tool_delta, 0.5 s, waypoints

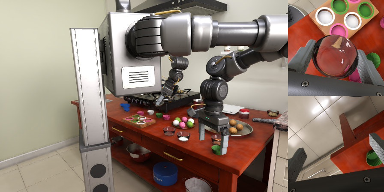R 244 335 635, 0 100 0, -33 0 94, 110. L 81 295 1152, -55 83 10, 15 -3 99, 70. Base. Camera 451, -1 21 98, 100 4 0

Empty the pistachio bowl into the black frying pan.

R500500500 L487413576510540493496 B500500500
